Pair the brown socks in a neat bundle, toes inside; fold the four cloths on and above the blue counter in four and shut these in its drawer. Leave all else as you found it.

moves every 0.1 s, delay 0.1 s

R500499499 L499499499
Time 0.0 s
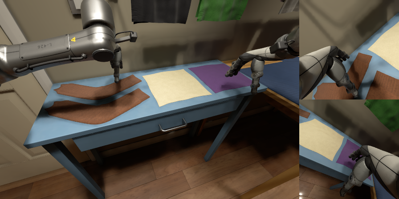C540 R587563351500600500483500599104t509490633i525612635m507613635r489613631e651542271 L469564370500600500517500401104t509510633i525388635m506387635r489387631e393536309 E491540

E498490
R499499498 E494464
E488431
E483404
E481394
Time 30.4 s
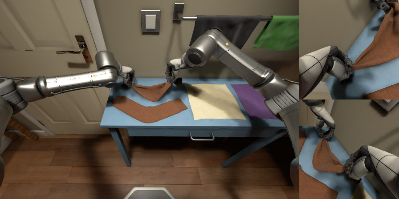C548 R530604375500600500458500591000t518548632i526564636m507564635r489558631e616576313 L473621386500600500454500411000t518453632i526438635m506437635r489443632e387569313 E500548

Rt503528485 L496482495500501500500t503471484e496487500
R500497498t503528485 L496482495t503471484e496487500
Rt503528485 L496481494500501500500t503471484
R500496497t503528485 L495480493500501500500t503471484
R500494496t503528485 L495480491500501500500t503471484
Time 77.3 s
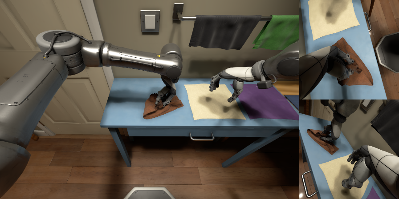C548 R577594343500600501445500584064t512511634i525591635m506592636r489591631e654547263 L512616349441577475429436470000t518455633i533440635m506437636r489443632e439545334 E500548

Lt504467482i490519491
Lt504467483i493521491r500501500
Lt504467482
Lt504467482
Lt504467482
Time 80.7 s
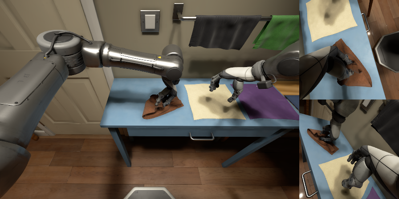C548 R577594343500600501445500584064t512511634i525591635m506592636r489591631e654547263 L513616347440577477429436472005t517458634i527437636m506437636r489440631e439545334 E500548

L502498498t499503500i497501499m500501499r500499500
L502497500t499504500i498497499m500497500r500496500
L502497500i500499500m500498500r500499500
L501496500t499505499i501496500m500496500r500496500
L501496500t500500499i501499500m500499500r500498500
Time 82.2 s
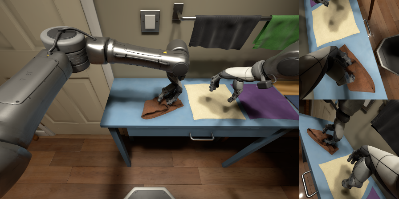C548 R577594343500600501445500584064t512511634i525591635m506592636r489591631e654547263 L519612349443579478426439471032t515473634i525425635m507425635r489425631e443543335 E500548

L502496500501500497500t499504500i500496500m500495500r500496500
L501496499501500497500t500501500i500499500m500498500r500499500
L501495499502500497500t499504500i500496500m500496500r500496500
L500494500502501496500t500502500i500499500m500499500r500499500
L499492499502501495500t499505500i500496500m500496500r500496500
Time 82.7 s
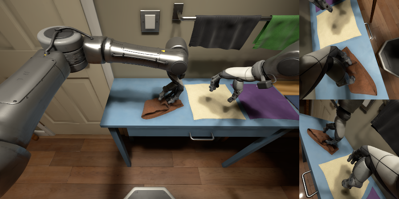C548 R577594343500600501445500584064t512511634i525591635m506592636r489591631e654547263 L520611350447583480423444470041t514478634i525420635m507420635r489420631e442542335 E500548

L499492498502501494500t500501500i500499500m500499500r500499500
L499491499502501494500t499504500i500496500m500496500r500496500
L499491499502501493500t500501500i500499500m500499500r500499500
L498491499502501493500t499504500i500496500m500496500r500496500
L498491498502502493500t500501500i500499500m500499500r500499500
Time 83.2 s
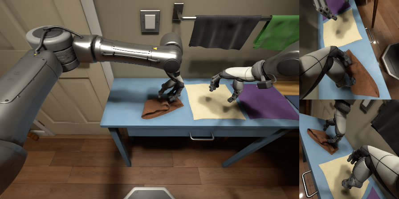C548 R577594343500600501445500584064t512511634i525591635m506592636r489591631e654547263 L521607350457589485416454470049t513482634i525417635m507416635r488416631e435542334 E500548

L497491498502502492500t499504500i500496500m500496500r500496500
L495491498502502492500t500501500i500499500m500499500r500499500
L492491499502503492500t499504500i500496500m500496500r500496500
L490491498502504491500t500501500i500499500m500499500r500499500
L488490498502504491500t499504500i500496500m500497500r500496500
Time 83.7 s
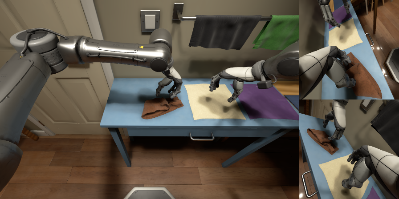C548 R577594343500600501445500584064t512511634i525591635m506592636r489591631e654547263 L519603350469595490409468472057t513486634i525413635m507412635r488412631e426543333 E500548

L486489498503504491500t500501500i500499500m499500500r500499500
L484490498502504491500t499504500i500496500m500496500r500496500
L483490497502504490500t500501500i500499500m500499500r500499500
L484491498502504491500t499503500i500497500m500496500r500497500
L484491498502504491500t500501500i500499500m500499500r500499500e473504490
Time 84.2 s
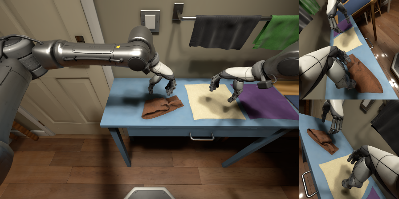C548 R577594343500600501445500584064t512511634i525591635m506592636r489591631e654547263 L513598349486599497403485479064t512489634i525409635m506409635r488408631e410546329 E500548

L485492498501504492500t500503500i500497500m500497500r500497500e476502490
L485493498501504493500t500501500i500499500m500499500r500499500
L488494498501504494500t500502500i500498500m500498500r500498500
L490495498501503495500
L493497498
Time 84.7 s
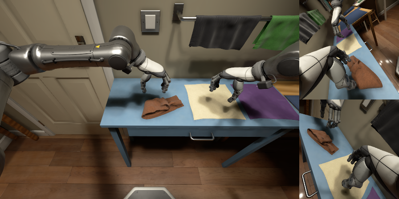C548 R577594343500600501445500584064t512511634i525591635m506592636r489591631e654547263 L506594349499600500401499485069t512491634i525406635m506406635r488406631e398548323 E500548

hold
hold
L497502498500499499500t500499500i500501500m500501500r500501500
L494506496500498498500t500498500i500502500m500502500r500502500
L491510494500498498500t500497500m500501500
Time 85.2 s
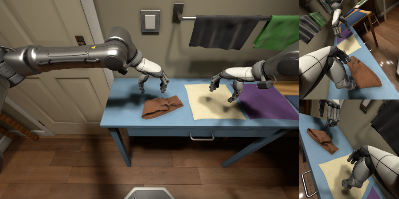C548 R577594343500600501445500584064t512511634i525591635m506592636r489591631e654547263 L505595348501600501401501485069t512492634i525406635m506406635r488406631e395548321 E500548

L490512492501498498500t500491500i499505500m500502500r500503500
L490514492501497497500t500498500i500502500m500502500
L490516492500497497500t500494500i500504500m500503500r500503500
L489517492500497497500t500502500i500501500
L489517492501497497500t500501500i500502500
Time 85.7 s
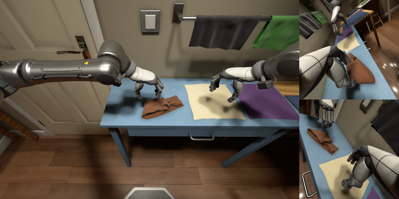C548 R577594343500600501445500584064t512511634i525591635m506592636r489591631e654547263 L500602345506600501402506481058t513485634i525411635m506409635r488410631e389555317 E500548

L490517493501497497500t500501500m500502500r500502500
L492517493500498498500t500499500i500502500
L494516495500498499500t500498500m500501500r500502500
L496515497t500492500i500505500m500502500
L498514498500499499500t500499500i500501500m500501500
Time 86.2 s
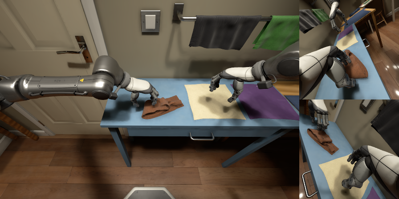C548 R578594343500600501445500584064t512511634i525591635m506592636r489591631e654547263 L497611342509600502403509476056t513485634i525414635m506411635r488412631e383563312 E500548

L499514498i500499500m500501500
L499514498m500501500
L499513499t500502500
L499512499
L499511499
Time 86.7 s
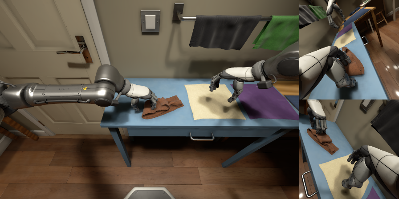C548 R578594343500600501445500584064t512511634i525591635m506592636r489591631e654547263 L496619342510599502404510476055t513485634i525414635m506413635r488412631e383569310 E500548

L499509499
L499507499t500498500i500502500m500502500r500502500
L500504500t500496500m500501500r500505500
L501503500500500500500t501489499i500505500m500502500r500506500
L501503500500500499500t500498500i500502500m500502501r500502500
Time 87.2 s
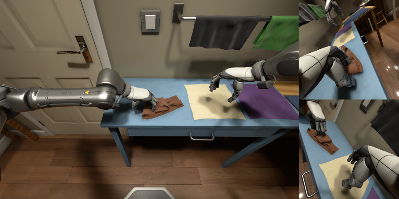C548 R578594343500600501445500584064t512511634i525591635m506592636r489591631e654548263 L497622342511599503404511476051t513482634i525415635m506415634r488416631e383572309 E500548

L501503500t500497500i500502500m500500501r500503500
L501502500500500500500t501487498i499508499m500504500r500505500
L502502500500500500500t500498500i500502500m500501501r500503500
L502502500500500500500t500501500i500503500m500503501r500503500
L501502500500500499500t499503501i500503500m500503501r500503500
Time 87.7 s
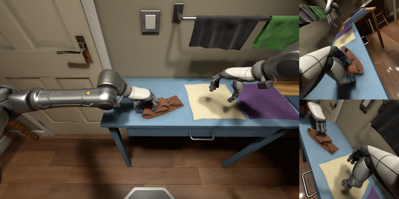C548 R578594343500600501445500584064t512511634i525591635m506592636r489591631e654548263 L498622343513599503404513476036t515473633i525421635m506420634r488421631e383574309 E500548

L501502500m500503501r500503500
L501502500500500499500t500497500i500503500m500503501r500504500
L501502500501500499500t501497500i500503501m500503501
L501503500501500498500t501496500m500503501r500504500
L501503500500500498500t501496500i500503500m500503501r500504500
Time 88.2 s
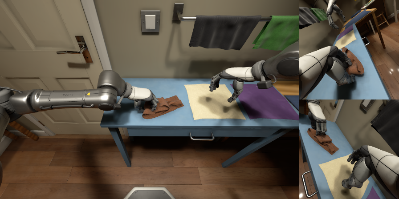C548 R578594343500600501445500584064t512511634i525591635m506592636r489591631e654548263 L499622343516599505404516476030t515473634i525427635m507426634r489426631e384575309 E500548

L501502500500500498500t501496500i500504500m500503501r500504500
L502503500500500498500t501496500i500504500m500503501r500504500
L501503500500499497500i500504500m500504501r500504500
L501503500501499497500t501496500i500503500m500503501r500504500
L501503499501500497500t500494498m500500501r500504500
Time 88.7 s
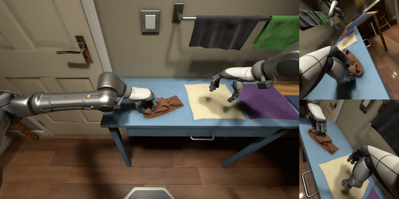C548 R578594343500600501445500584064t512511634i525591635m506592636r489591631e654548263 L501622343521598506405522476020t515468634i525433635m507432635r489432632e383577308 E500548

L501503500500500498500t502480494i499510497m500504499r500505500
L501502500t504468487i498517494m500508497
L502502500t504468485i498518492m500509496
L501502499500500500500t503473487i498518493m499509497r500503499
Lt503473487i497518493m499509497
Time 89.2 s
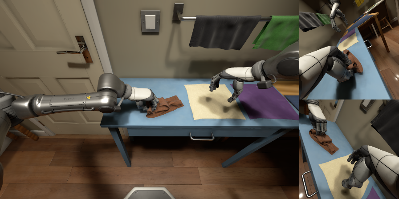C548 R578594343500600501445500584064t512511634i525591635m506592636r489591631e654548263 L502622344524597506406525477004t518456631i525437634m507435634r489436632e383579307 E500548

L499502499t503473487r500503500
Lt503472486i496519492m500510496r500504500
Lt503472486i497520492
Lt503471486
Lt503471486
Lt503471485i498521491m499510496r500503499
Lt503471485
Lt503471485
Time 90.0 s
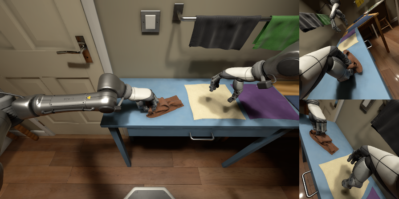C548 R578594343500600501445500584064t512511634i525591635m506592636r489591631e654548263 L502622344524597507406525477004t518456632i525437635m506436634r488439632e383579307 E500548

Lt503470485
Lt503470485
Lt503470485
Lt503470485m500511496
Lt503470485r500503499
L499500499499500502500t503470485
L500497499499500504500t503470485i496522491r500504499
L502493500498499506500t503470485
L503490500498499507500t503470485
L503488500498499507500t503469485m499510496
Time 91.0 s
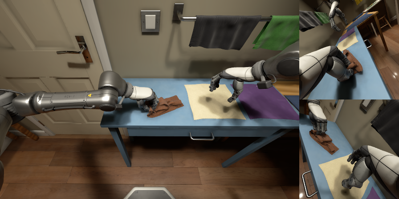C548 R578594343500600501445500584064t512511634i525591635m506592636r489591631e654548263 L502620344519598505405520476003t518456632i520437635m507438634r488441632e385577309 E500548

L503487500498499508500t504469484
L504487500498499509500t504469484
L505488500498499509500t504469484i503523491
L506489501498499508500t504469484r500501500
L507490501499499509500t504468484i498523490m500511495r500502500e519479516
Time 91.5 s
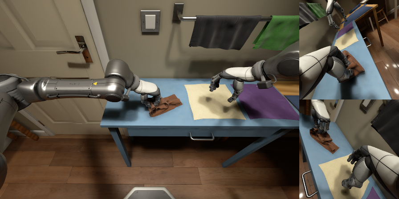C548 R578594343500600501445500584064t512511634i525591635m506592636r489591631e654547263 L504615344504600501404505474002t518456633i524437636m506438635r488442631e392568317 E500548

L509490502499499510500t504467483i490517492m499513494r500503500
L512491503499499510500t504467483i490518492
L513492503499499511500t504467483i492520491
L513492504499499511500t504467483i495523490
L514493504499499510500t504467483i501524489
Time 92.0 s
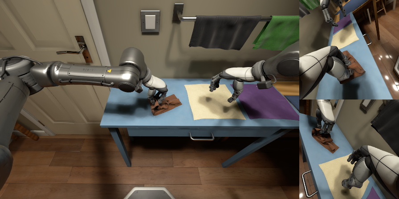C548 R577594343500600501445500584064t512511634i525591635m506592636r489591631e654547263 L509610346486599498405487472001t518456633i520437636m506440635r488445632e404557326 E500548

L513494503499498509500t504467483
L510495502500499507500t504467483r500501500
L507496501500499505500t504467483
L504497501500500503500t504467483
Lt504467483
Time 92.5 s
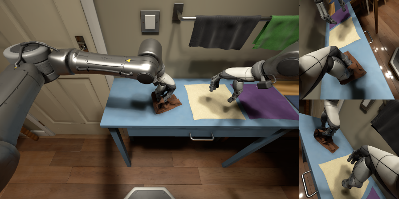C548 R577594343500600501445500584064t512511634i525591635m506592636r489591631e654547263 L514608348472596496409472470000t518456633i526439636m505439635r488445632e417550331 E500548

L499499499t504467483
Lt504467483
Lt504467483m500512495
Lt504467483
Lt504467483
Lt504467482i495524489
Lt504467482
Lt504467482
Lt504467482
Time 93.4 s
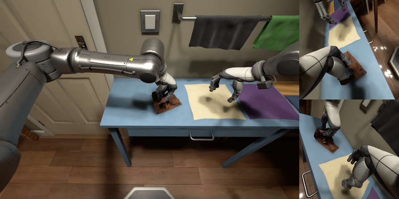C548 R577594343500600501445500584064t512511634i525591635m506592636r489591631e654547263 L515607348471596496409471471001t518456633i525438636m505439635r488446632e419550331 E500548

L502499500500500502500t504467482
L505500501500499503500t504467482
L509501502500499505500t504467482
L511502502500500507500t504467482
L513501503500500508500t504466482
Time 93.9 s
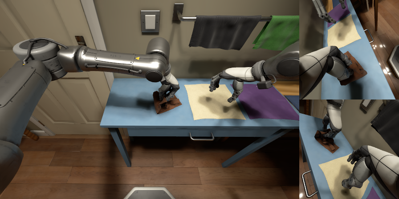C548 R577594343500600501445500584064t512511634i525591635m506592636r489591631e654547263 L518608349465594496411466470001t518456633i525438636m505440635r488446632e423549332 E500548

L513502503500499508500t504466482
L512502503500499507500t504466482
L512503503500500506500t504466482
L511504502499500506500t504466482
L509504502499499506500t504466482r500501500
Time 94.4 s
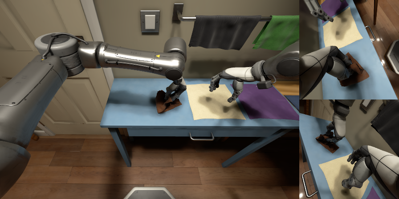C548 R577594343500600501445500584064t512511634i525591635m506592636r489591631e654547263 L524610351453588494416454470000t518456633i525438636m505440635r488446632e438546334 E500548

L508505502499499505500t504466482
L508506502500499504500t504466482
L508507502500499504500t504466482
L508507502499499504500t504466482
L506506501499499503500t504466482
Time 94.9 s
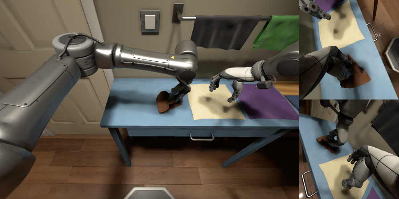C548 R577594343500600501445500584064t512511634i525591635m506592636r489591631e654547263 L528613352445583491422446470000t518456633i525439636m505440635r488446632e448546335 E500548

L504505500500499503500t504466482
L501503500t504466482
L500501499t504466482
Lt504466482
Lt504466482
Lt504466482
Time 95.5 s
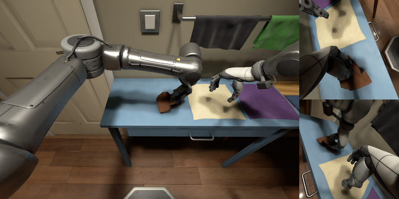C548 R577594343500600501445500584064t512511634i525591635m506592636r489591631e654547263 L530615353443581490424443469000t518456633i525439636m505440635r488446632e454547334 E500548

Lt504466482
Lt504466482
Lt504466482
Lt504466482
Lt504466482
Lt504466482
Lt504466482
Lt504466482
Lt504466482
Lt504466482
Lt504466482
Lt504466482
Lt504466482
Lt504467483
Lt503476489i497518492m501508496r500498500
Lt500493498i499507497m501503499r500494500
Lt499504501i500500499m501499500r500492500
L499498499t499505501m500499500r500493500
Lt499504501
Lt500503500i500499500m500499499
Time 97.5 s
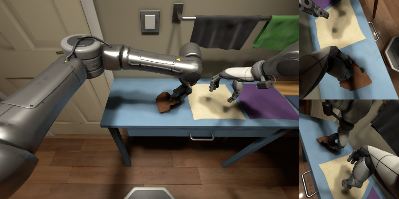C548 R577594343500600501445500584064t512511634i525591635m506592636r489591631e654547263 L530615353443581490424443469006t517460634i525438635m507438636r488439632e453547334 E500548

Lt499504500i500497500m500497500r500497500
L500498499t500502500i500499500m500498500r500499500
L501497499t500503500i500496500m500496500r500496500
L502497499t500501500i500498500m500498500r500498500
L503497500t500503500i500495500m500495500r500495500
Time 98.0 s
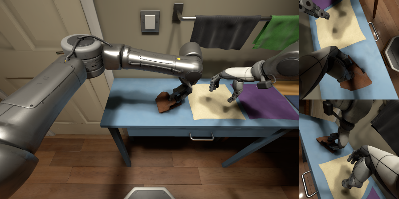C548 R577594343500600501445500584064t512511634i525591635m506592636r489591631e654547263 L531614353443581490424443469013t516465635i525436635m507435635r488435632e454547334 E500548

L503497500t500501500i500499500m500499500r500498500
L503496500t499503500i500496500m500496500r500496500
L504496500t500501500i500499500m500499500r500499500
L504497500500500499500t499504500i500496500m500496500r500496500
L505497500501500498500t500501500i500499500m500499500r500499500
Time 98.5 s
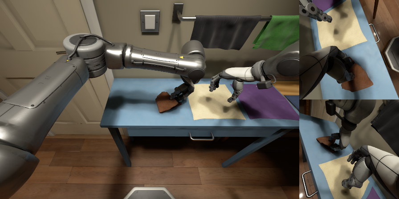C548 R577594343500600501445500584064t512511634i525591635m506592636r489591631e654547263 L533613353443581490424443469022t515468635i525431635m507430635r488430632e456547334 E500548

L505497501t499504499i500496500m500496500r500496500
L505496501501500498500t500501500i500499500m500499500r500499500
L505496500501500498500t499504500i500496500m500496500r500496500
L504496500501500497500t500502500i500498500m500498500r501498500
L503496500501500497500t499504500i500495500m500495500r501495500
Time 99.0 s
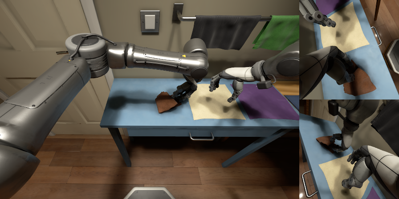C548 R577594343500600501445500584064t512511634i525591635m506592636r489591631e654547263 L536612354445583491422446468029t515472634i525427635m507427635r488426632e457546334 E500548

L502495500501500497500t500501500i500499500m500499500r500499500
L501494499501500496500t499504500i500497500m500497500r500497500
L500493498501500496500t500502500i500499500m500499500r500499500
L499492497502499495500t499505500i500495500m500496500r500496500e491496501
L499491496502498494500t500501500i500499500m500499500r500499500
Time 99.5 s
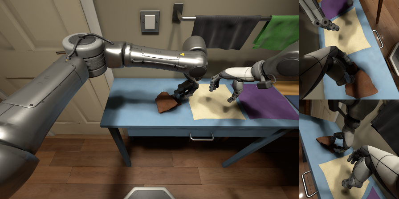C548 R577594343500600501445500584064t512511634i525591635m506592636r489591631e654547263 L538610354450587493419451467038t514476634i525423635m507422635r489422632e455546334 E500548

L499490496501498493500t499504500i500496500m500496500r500496500
L499490496501498492500t500501500i500499500m500499500r500499500
L498491497502498492500t499504500i500496500m500496500r500496500
L498491496502498493500t499505500i500495500m500494500r500494500
L497490495502497493500i500495500
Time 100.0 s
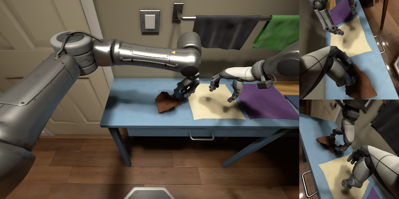C548 R577594343500600501445500584064t512511634i525591635m506592636r489591631e654547263 L538605353462592494415463463046t513480634i525418635m507418635r489418632e448545335 E500548

L495490493502497492500
L493489492502496491500
L491489491502496491500
L489489491502496491500
L488488490502496491500
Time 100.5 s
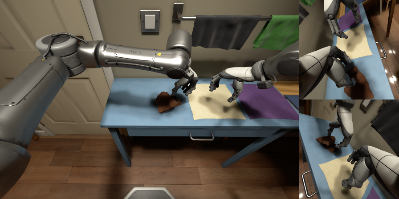C548 R577594343500600501445500584064t512511634i525591635m506592636r489591631e654547263 L536600350477597496413477456055t513484634i525413635m507413635r489412632e437547334 E500548

L487489490502495491500
L487489489503495491500
L487490489502495492500
L488491490502496492500
L488492491502496493500
